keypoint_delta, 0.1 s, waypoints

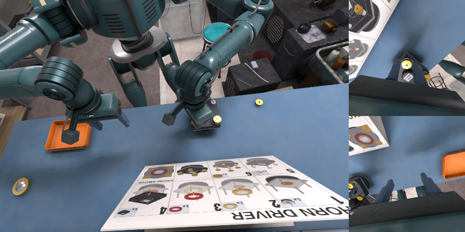R -236 423 197, -1 100 1, -100 -1 -8, 72. L 1 494 229, 0 100 -1, -48 0 88, 31. Base. Camera 587, -12 89 45, 99 13 0

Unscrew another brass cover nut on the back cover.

R501500500499500501499499498 L500500500548501501453500499 B500500500
